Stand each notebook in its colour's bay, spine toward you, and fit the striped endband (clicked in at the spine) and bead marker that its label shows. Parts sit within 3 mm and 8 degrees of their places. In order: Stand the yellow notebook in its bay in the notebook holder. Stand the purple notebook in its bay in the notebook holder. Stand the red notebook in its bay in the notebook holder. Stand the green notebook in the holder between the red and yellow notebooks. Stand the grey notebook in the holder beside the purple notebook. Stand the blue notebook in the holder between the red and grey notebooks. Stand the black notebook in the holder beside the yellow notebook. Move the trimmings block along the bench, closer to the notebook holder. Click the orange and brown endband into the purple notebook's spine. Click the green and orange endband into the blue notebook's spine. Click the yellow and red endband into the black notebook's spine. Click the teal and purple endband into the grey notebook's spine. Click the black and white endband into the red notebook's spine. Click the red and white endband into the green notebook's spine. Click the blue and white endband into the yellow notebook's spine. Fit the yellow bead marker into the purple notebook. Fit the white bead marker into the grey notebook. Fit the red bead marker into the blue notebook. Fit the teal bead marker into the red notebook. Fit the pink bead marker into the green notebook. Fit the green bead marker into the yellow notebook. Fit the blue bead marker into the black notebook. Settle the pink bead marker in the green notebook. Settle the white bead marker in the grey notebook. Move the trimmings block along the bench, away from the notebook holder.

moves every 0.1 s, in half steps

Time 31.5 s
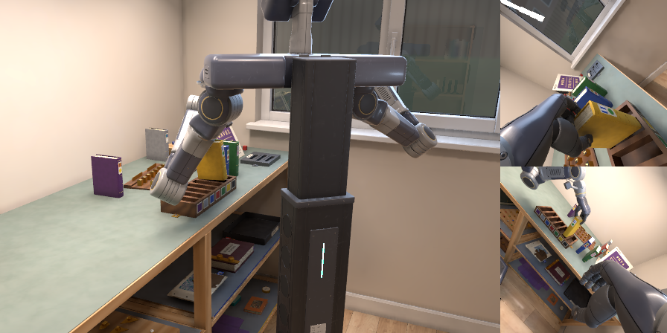C516 R582575682496599514402493518042t515518624i521575625m504575625r488576622l472578609e645577630 L466597672483595526467520408013t514472624i518431626m507455563r490457556l478459551e445605582

L492500491
L492500493
L492502498
L494506500
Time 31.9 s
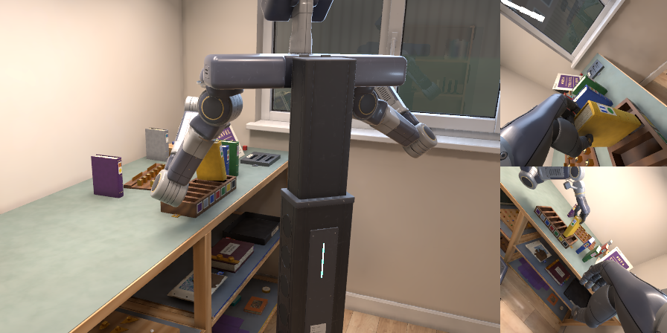C516 R582575682496599514402493518042t515518624i521575625m504575625r488576622l472578609e645577630 L465598672484595527467520408013t515472624i518431626m507455563r490457556l478459551e446606581

L497508501
L503510503499500504500
L511514504495500509500
L519514506492500512500
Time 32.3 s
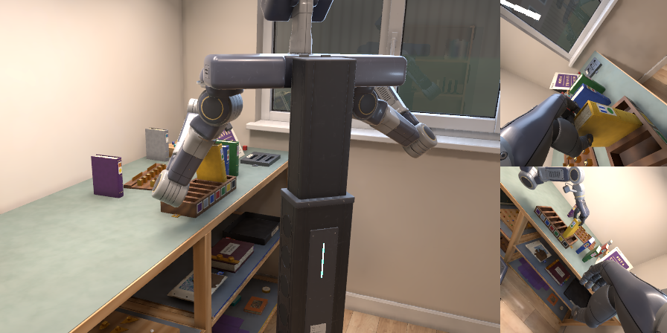C516 R582575682496599514402493518042t515518624i521575625m504575625r488576622l472578609e645577630 L466601673480595524466516407013t515472624i518431626m507455563r490457556l478459551e446606581

L524514505493500515500
L522518505493500515500
L513522500
L505522497
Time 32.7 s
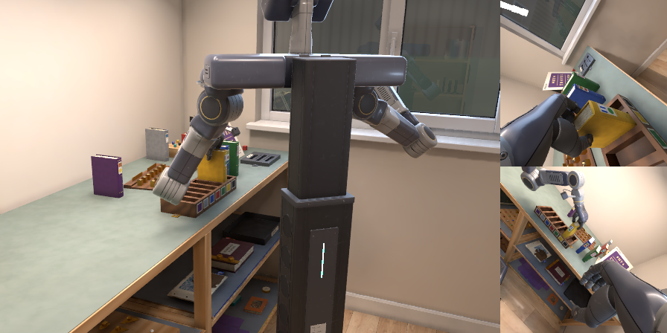C516 R582575682496599513402493518042t515518624i521575625m504575625r488576622l472578609e645577630 L469606674472594520465510407013t514472624i518431626m507455563r490457556l478459551e446606585

L501516496
L501510498
L499504497
hold
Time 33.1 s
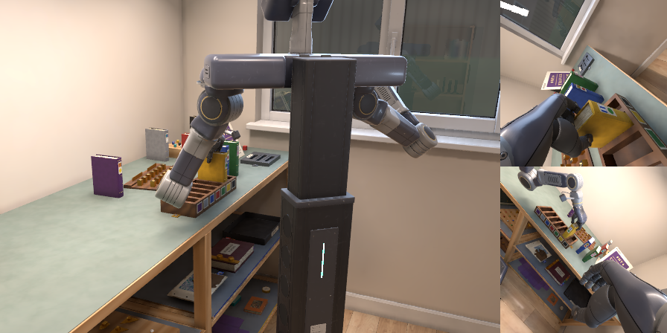C516 R583575682496599514402493518042t515518624i521575625m504575625r488576622l472578609e645577630 L470608674472594521465510407013t514471624i518431626m507455563r490457556l478459551e448607583

hold
hold
L499498497
hold
hold
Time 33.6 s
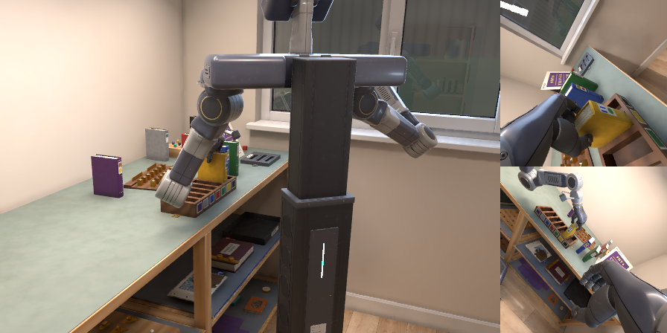C516 R582575682496599514402493518042t515518624i521575625m504575625r488576622l472578609e645577630 L470608674472594520465510407013t514471624i518431626m507455563r490457556l478459551e448607583

hold
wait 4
Lt505471489i502531488
L499500497t502485496i500515496
L501502498t499500500i499500500
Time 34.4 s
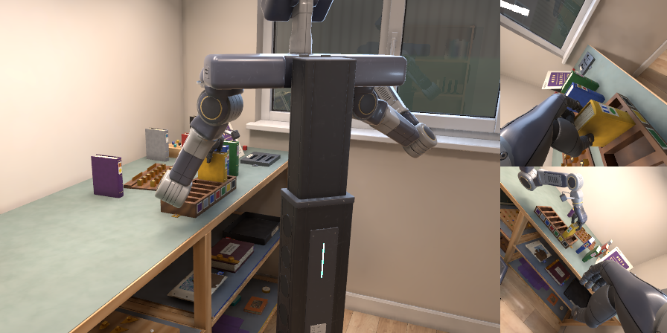C516 R582575682496599514402493518042t515518624i521575625m504575625r488576622l472578609e645577630 L469607674472594521465510407014t516472624i521431626m507455563r490457556l478459551e448607583

L504504495500502500500t498501500i495498500
Lt500502500i499497500
Lt500503500i499497500
hold
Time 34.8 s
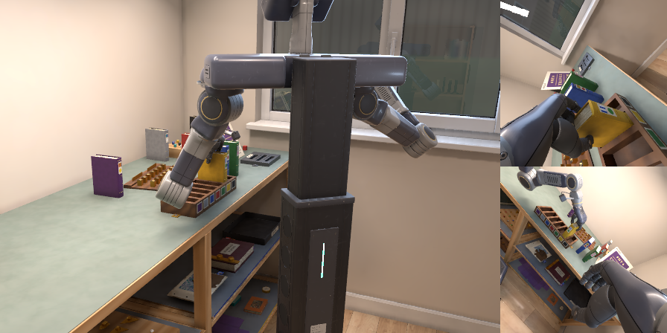C516 R582575682496599514402493518042t515518624i521575625m504575625r488576622l472578609e645577630 L469608674472594521465510407018t514475624i518427626m507455563r490457556l478459551e449608582

hold
Li500502500
hold
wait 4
L499474497
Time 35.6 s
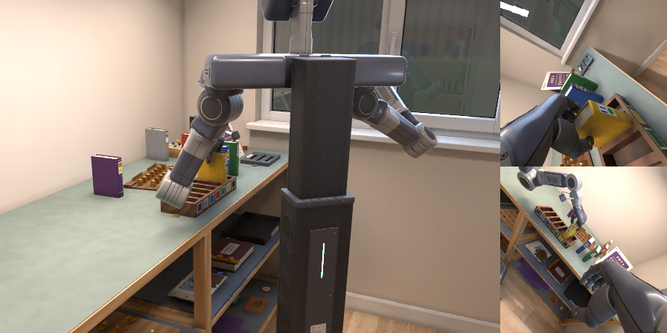C516 R582575682496599514402493518042t515518624i521575625m504575625r488576622l472578609e645577630 L469607674472594521465510407019t514476624i518428626m507455563r490457556l478459551e449607582

L499448497t500506500i499497500m500500502r500501501l500501501
L490422497500500500500t501506500i498496499m500501506r500501502l501502503
L476410495498500499500i498497499r500502506l501502505
L449420490497500497500m500500506r500501504l500501504
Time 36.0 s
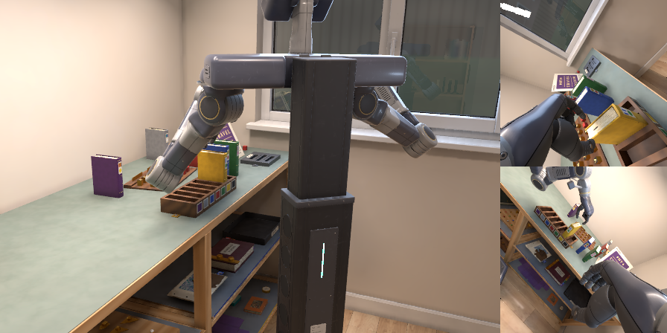C516 R582575682496599514402493518042t515518624i521575625m504575625r488576622l472578609e645577630 L466590673472594520465510407026t515481624i516425625m507456568r490459560l479461555e440599593

L422442488497500497500i499500500m500500506r500503504
L404472485497500497500r500502504l500500502e466478475
L397496483495500496500
L392508483495498496500l501500502
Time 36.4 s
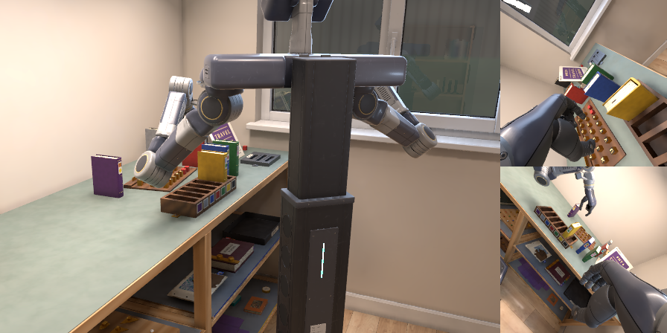C516 R582575682496599514402493518042t515518624i521575625m504575625r488576622l472578609e645577629 L445586670475595517465508407026t515482624i515425625m507456574r490461564l478461557e433594589

L392510485495498496500r500499501
L394512484495500496500r500499501l500500502
L396512485495500496500r500499501l500500502
L394512484e479482479
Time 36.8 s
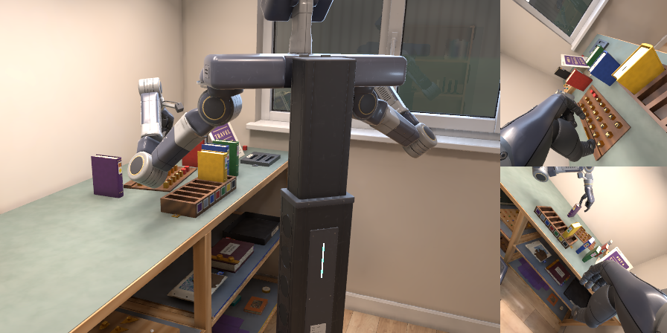C516 R582575682496599514402493518042t515518624i521575625m504575625r488576622l472578609e645577630 L422588667478597513466505406026t515482624i515425625m507456574r490460566l478461559e430593583

L394510484496498499500
L394510484495498496500
L396512485495500496500
L396512485495500496500
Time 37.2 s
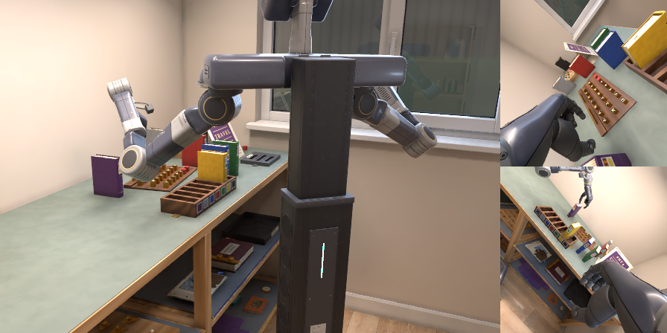C516 R582575682496599514402493518042t515518624i521575625m504575625r488576622l472578609e645577630 L398591664481598510466503406026t515482624i515425625m507456574r490460566l478461560e425587581

L396510485495500496500
L400510486496498499500
L408512486496498499500
L433516488e481466507
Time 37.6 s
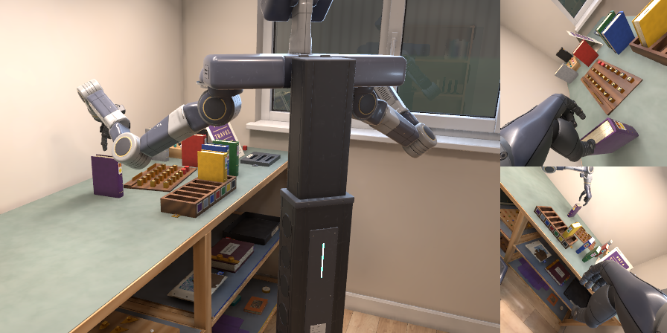C516 R582575682496599514402493518042t515518624i521575625m504575625r488576622l472578609e645577630 L377594661484598506467501406026t515482624i515425625m507456574r490460566l478461560e419578583

L461520492498500499500
L483514495
hold
hold
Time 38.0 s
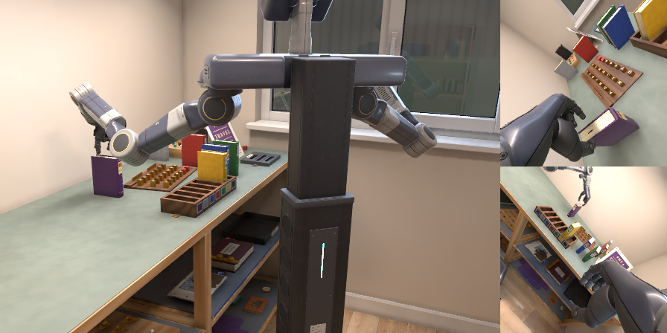C516 R582575682496599514402493518042t515518624i521575625m504575625r488576622l472578609e645577630 L374597660484599506466500406026t515482624i515425625m507456574r490460566l478461560e418576583

hold
hold
L503500499
hold
L503498499
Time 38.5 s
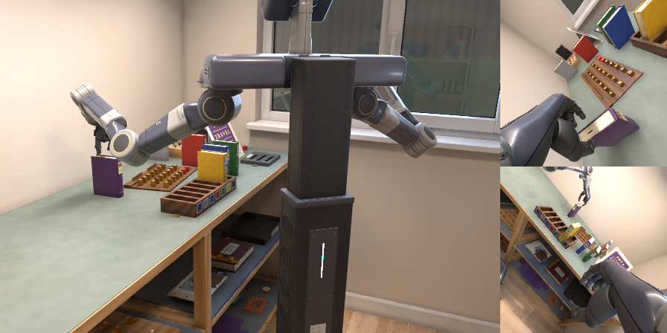C516 R582575682496599514402493518042t515518624i521575625m504575625r488576622l472578609e645577630 L374597661484598506467500406026t515482624i515425625m507456574r490460566l478461560e418576583

hold
L503498499
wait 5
L505516497
L508534496
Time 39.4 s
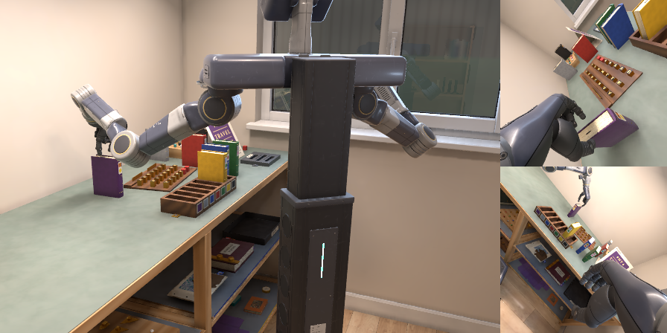C516 R582575682496599514402493518042t515518624i521575625m504575625r488576622l472578609e645577630 L375599661484598506467500406026t515482624i515425625m507456574r490460566l478461560e418577583

L506540495
L503540497
L501538496
L501532498
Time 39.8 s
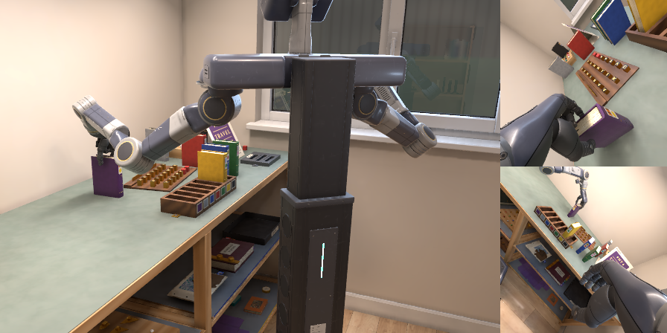C516 R582575682496599514402493518042t515518624i521575625m504575625r488576622l472578609e645577630 L375608660484598506467500406026t515482624i515425625m507456574r490460566l478461560e421582582

L503520499
hold
Lm500500501
L501500498t500496500i500504500
Lt500488500i500512500
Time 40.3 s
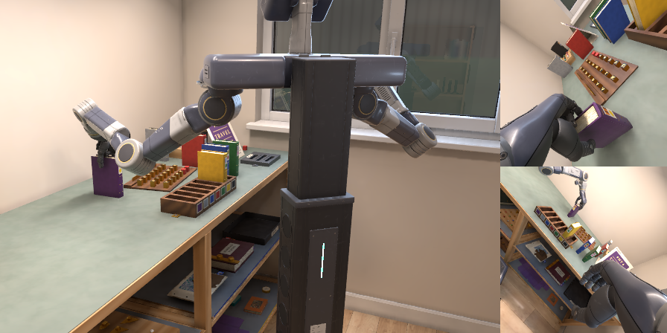C516 R582575682496599514402493518042t515518624i521575625m504575625r488576622l472578609e645577630 L375609660484598506467500406025t515481624i515426625m507456574r490460566l478461560e422583582

hold
Lt500489500i500511500
Lt501496499i501506498
Lt502483495i503518494m500500497r500500498l501500498
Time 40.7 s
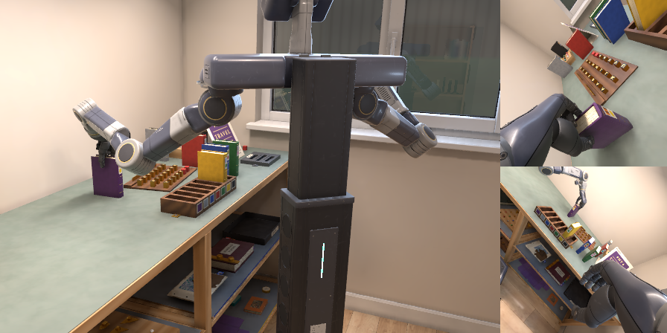C516 R582575682496599514402493518042t515518624i521575625m504575625r488576622l472578609e645577630 L375609660484598506467500406016t515475625i515432626m507456574r490460566l478461560e422583582

Lt503471489i505528488r500500497
Lt503469488i505530487m500500497l501500497
Lt502467488i504532487m500500497r500500497l501500497
Lt503468488m500500497r500500497
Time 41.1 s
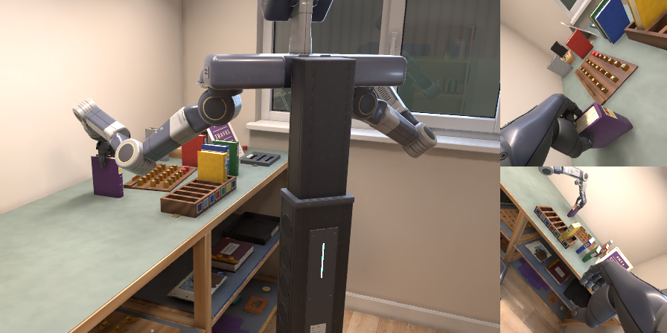C516 R582575682496599514402493518042t515518624i521575625m504575625r488576622l472578609e645577630 L375610660484598506467500406014t515474624i515434625m507456570r490460563l479461557e422583582

Li505531487m500500497l500500498
Lm500500497r500500497l500500498
hold
L501496498m500500497r500499497l500499498
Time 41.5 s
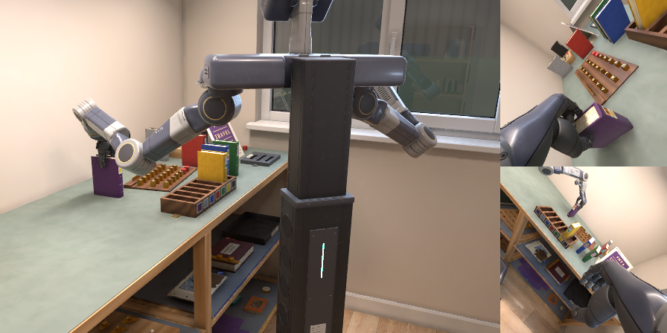C516 R582575682496599514402493518042t515518624i521575625m504575625r488576622l472578609e645577630 L375610660484598506467500406014t515474624i517433625m507456566r490460559l479461554e422583582

L501474498500504500500
L505448497501510498500m500500497l500499498
L528426492501516496500m500499498r499499498
L555420484501520496500
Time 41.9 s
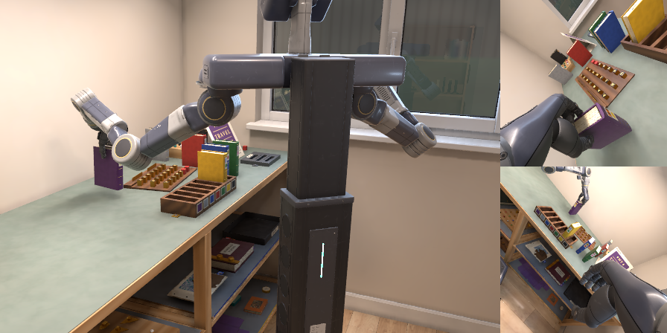C516 R582575682496599514402494518042t515518624i521575625m504575625r488576622l472578609e645577630 L379599659486599507459501409014t515474624i517433626m507456563r490459557l479459552e420579583

L579428476501524496500e496496486
L592442472499526496500r500498499l500499499e501506484
L597450471500526494500e505510489
L596452473500526494500e505508491
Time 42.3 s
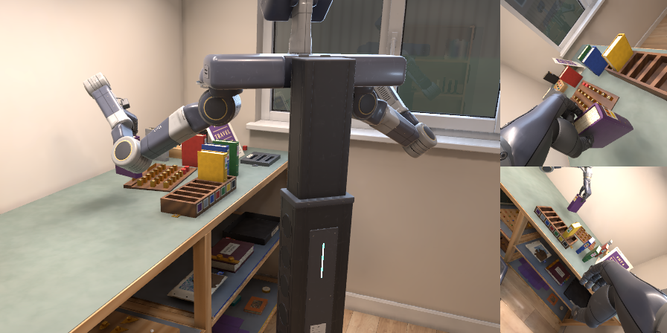C516 R582575682496599514402493518042t515518624i521575625m504575625r488576622l472578609e645577630 L398586654491599510442503419014t515474624i517434626m507455563r490457556l478458551e420580580

L596450473500526494500e493492481
L598450474500526494500e485478468
L599450472500526494500e478466462
L599450472500526492500e476458461
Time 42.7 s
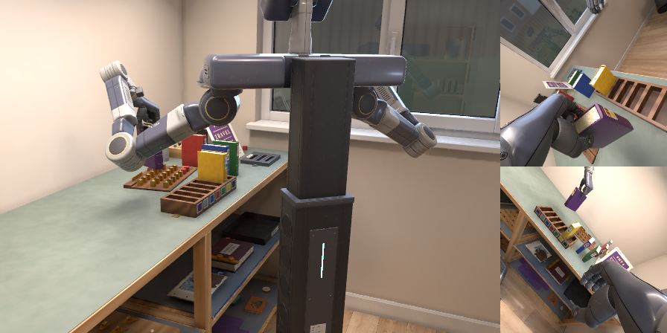C516 R582575682496599514402493518042t515518624i521575625m504575625r488576622l472578609e645577630 L419576649496599511427505431014t515474624i517433626m507455563r490457556l478458551e417577573

L596450473500526492500e476450461
L596450473500526494500t505468487e478446468
L596452475500524494500e485460489
L591454476500524492500e491478510
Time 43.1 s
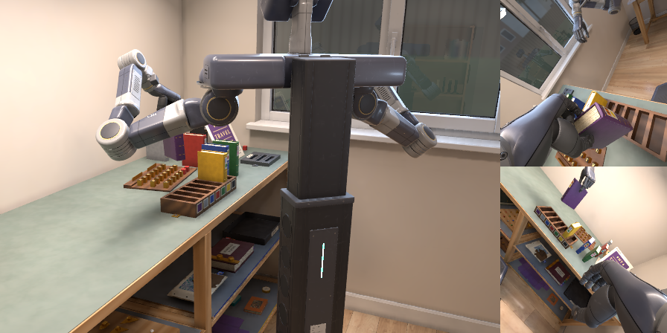C516 R582575682496599514402493518042t515518624i521575625m504575625r488576622l472578609e645577630 L440566643502599512416508446014t516474624i517433626m507455563r490457556l478458551e413566567

L573462481500520494500e494486519
L553472485499514496500e497492518
L528484492e498494508
hold
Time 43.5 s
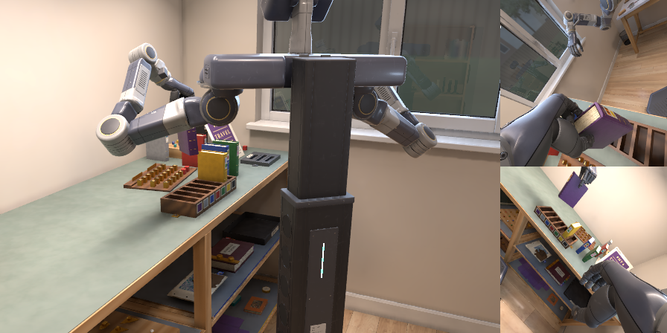C516 R582575682496599514402493518042t515518624i521575625m504575625r488576622l472578609e645577630 L449562641505599511412510454014t516474624i517433626m507455563r490457556l478458551e412564570

L501496496501500498500
hold
hold
B502497506
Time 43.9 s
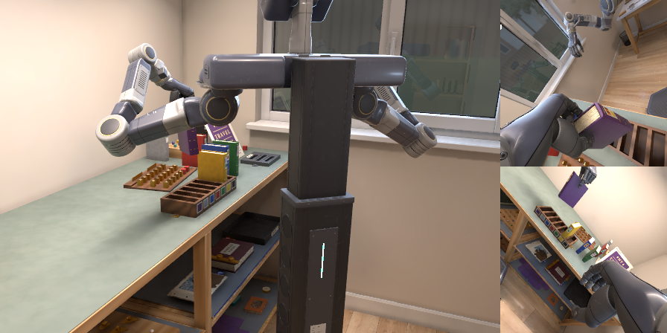C516 R582575682496599514402493518042t515518624i521575625m504575625r488576622l472578609e645577630 L449562641506599512412510454014t516474624i517433626m507455563r490457556l478458551e412564570

B505491517
L502498501 B509485530
B513479541
B517474551
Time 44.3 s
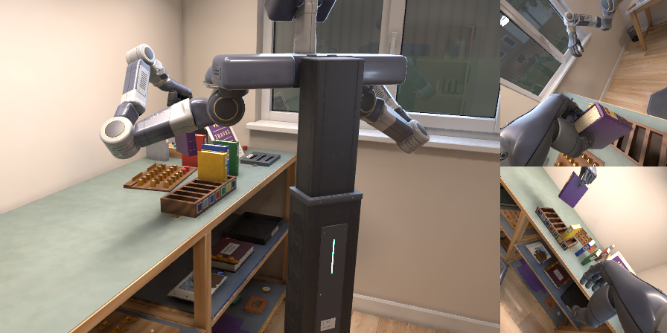C516 R576574692495599513401494508042t515518624i521575625m504575625r488576622l472578609e644577643 L448562638505599512417511445014t516474624i517433626m507455563r490457556l478458551e417564565

B520470559
B522468566
B524465572
B525463575
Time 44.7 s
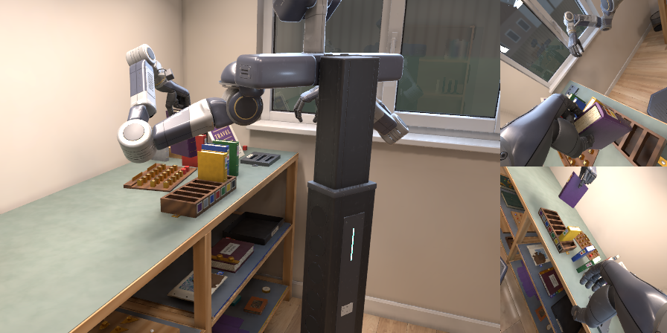C516 R560575712492599512401493487042t515518624i521575625m504575625r488576622l472578609e637577676 L446562632502599513430510429014t516474624i517433626m507455563r490457556l478458551e430564554

B526463576
B526464575
B525465573
B522466568
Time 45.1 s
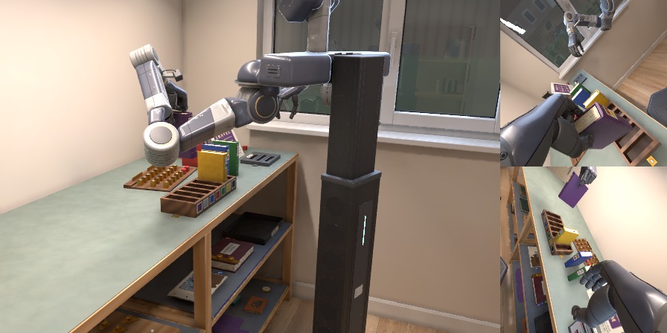C516 R538575729490599509406493465042t515518624i521575625m504575625r488576622l472578609e621577711 L445562625499599513448510415014t516474624i517433626m507455563r490457556l478458551e447564546

B520470562
B517474553
B514479543
B510484533
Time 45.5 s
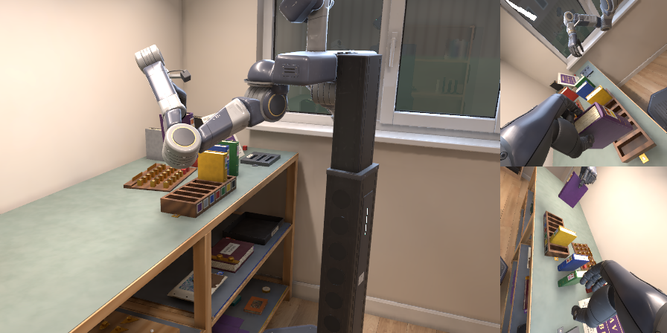C516 R522575737488599508413493452042t515518624i521575625m504575625r488576622l472578609e605577734 L446562620497599512462510408014t516474624i517433626m507455563r490457556l478458551e461564542

B507489521
B503495509
hold
hold
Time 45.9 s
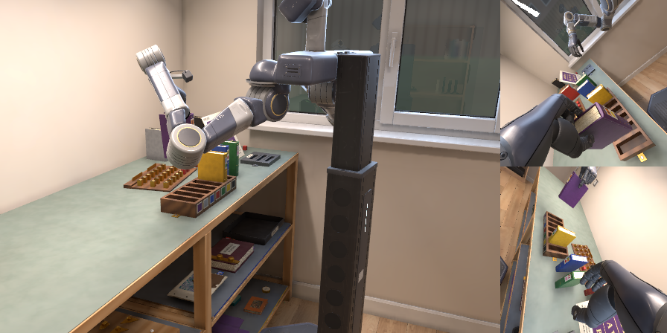C516 R519575738488599507414493449042t515518624i521575625m504575625r488576622l472578609e601577739 L446562619497599512464510407014t516474624i517433626m507455563r490457556l478458551e464564541

hold
hold
hold
hold
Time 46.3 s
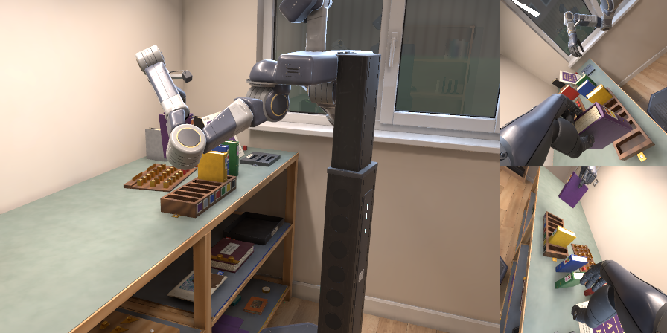C516 R519575737488599507414493449042t515518624i521575625m504575625r488576622l472578609e601577739 L446562619497599512464510407014t516474624i517433626m507455563r490457556l478458551e464564541

hold
hold
L503516498
L502538499501500497500
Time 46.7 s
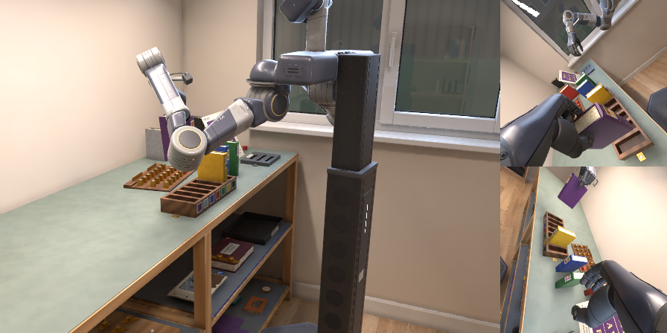C516 R519575737488599508414493449042t515518624i521575625m504575625r488576622l472578609e601577739 L446565619497599512464510407014t516474624i517433626m507455563r490457556l478458551e465566541

L500558500500500496500
L498572501500500496500e525550503
L500578500500500496500e532550502
L502574499500500496500e532546502
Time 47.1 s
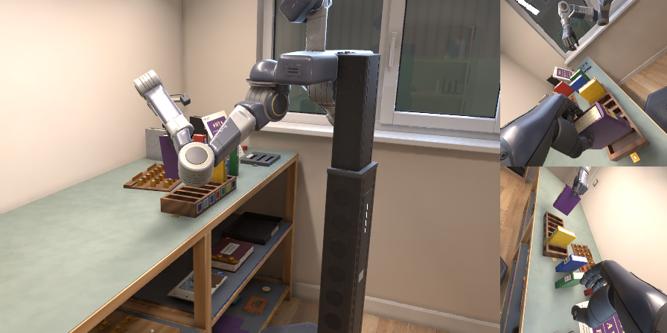C516 R519575737488599507414493449042t515518624i521575625m504575625r488576622l472578609e601577739 L445581619501599512465512407014t516474624i517433626m507455563r490457556l478458551e471576542

L502556499e525536503
L501538502e515524502
L503518501
hold
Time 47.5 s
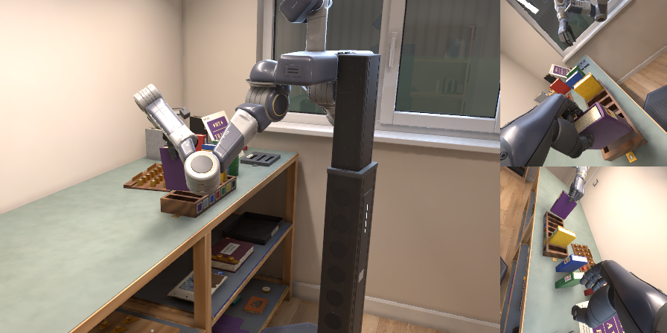C516 R519575737488599508414493449042t515518624i521575625m504575625r488576622l472578609e601577739 L445589620501599512465512407014t516474624i517433626m507455563r490457556l478458551e475582542

hold
hold
hold
L502496499
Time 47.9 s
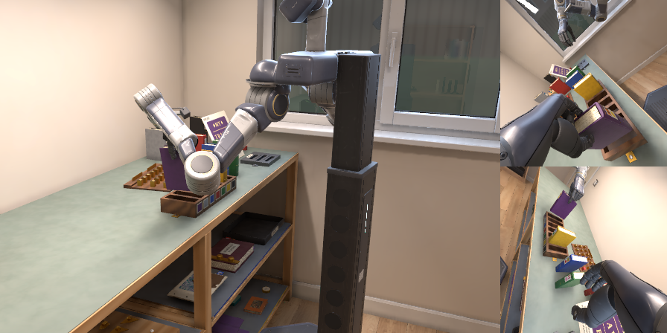C516 R519575737488599508414493449042t515518624i521575625m504575625r488576622l472578609e601577739 L446589620501599512465512407014t516474624i517433626m507455563r490457556l478458551e475582542

Lt505468488
hold
hold
L501512497502498499500
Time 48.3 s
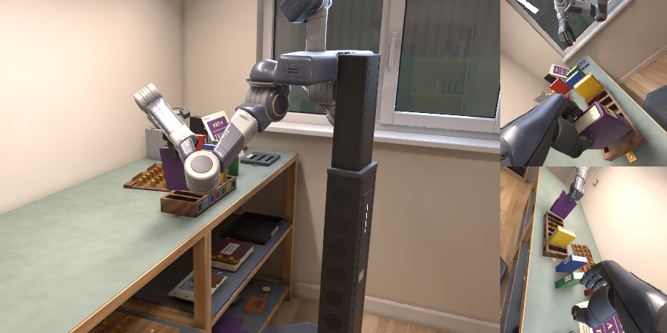C516 R519575737488599508414493449042t515518624i521575625m504575625r488576622l472578609e601577739 L445589620501599512465512407014t517474624i517433626m507455563r490457556l478458551e475582542

L501526497
L502526499
L502518499
L502508499
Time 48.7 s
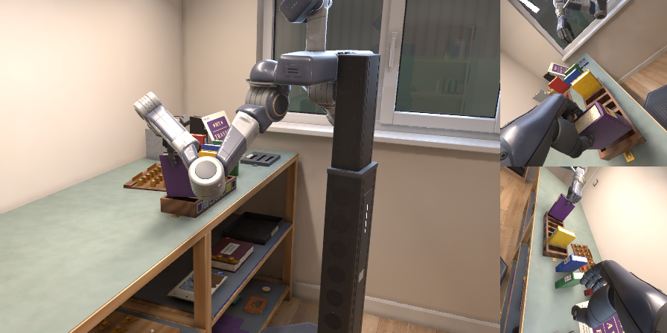C516 R519575737488599508414493449042t515518624i521575625m504575625r488576622l472578609e601577739 L445595619502599513466513407014t517474624i517433626m507455563r490457556l478458551e478586543

L502504499
L500502496
L496502493
L494500494
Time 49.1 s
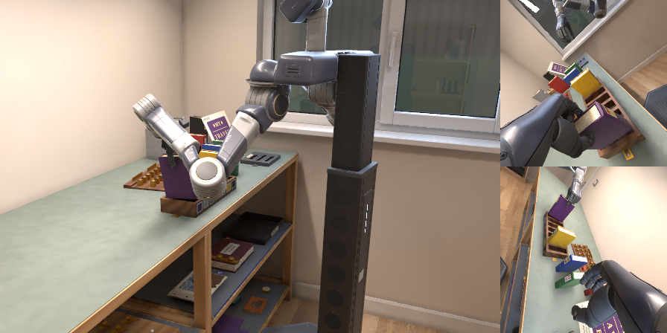C516 R519575737488599508414493449042t515518624i521575625m504575625r488576622l472578609e601577739 L444596619502599513466513407014t517474624i517433626m507455563r490457556l478458551e478586543

L495500496
L494502499
L497504502
L500506504499500503500
